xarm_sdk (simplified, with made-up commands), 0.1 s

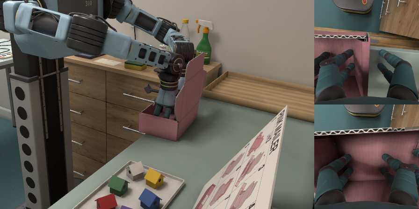R 460 35 817, 1 0 -100, -5 100 0, 67, tips 19 -41 131, 19 42 132, -19 42 132, -19 -41 131. L 438 176 824, 0 0 -100, -10 99 0, 56, tips 19 35 131, 19 -37 131, -19 -37 131, -19 35 131. Base. Camera 903 -867 1313, -44 81 -39, 87 49 5
right.set_servo_cartesian([460.2, 35.4, 817.2, 179.9, 0.3, -177.3])
right.set_gripper_position(513)
right.move_thumb(18.5, -41.4, 131.2)
right.move_index(18.6, 42.2, 131.6)
right.move_middle(-18.6, 41.5, 131.6)
right.move_ring(-18.6, -41.3, 131.4)
left.set_servo_cartesian([438.1, 175.5, 824.1, -179.9, 0.2, -174.2])
left.set_gripper_position(424)
left.move_thumb(18.7, 35.1, 131.2)
left.move_index(18.6, -36.8, 131.2)
left.move_middle(-18.6, -36.6, 130.9)
left.move_ring(-18.6, 35.0, 131.1)
base.move(0.0, 0.0, 0.0)

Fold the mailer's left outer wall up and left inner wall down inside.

right.set_servo_cartesian([460.7, 33.0, 803.5, 180.9, 0.5, -177.2])
right.set_gripper_position(399)
right.move_thumb(18.4, -41.2, 131.1)
right.move_index(18.6, 38.7, 132.8)
right.move_middle(-18.6, 40.4, 132.1)
right.move_ring(-18.6, -41.1, 130.9)
left.set_servo_cartesian([439.9, 178.0, 823.6, -180.0, 0.1, -174.2])
left.set_gripper_position(388)
left.move_thumb(18.7, 30.2, 131.2)
left.move_index(18.6, -35.5, 131.2)
left.move_middle(-18.6, -36.2, 130.8)
left.move_ring(-18.6, 30.0, 131.0)
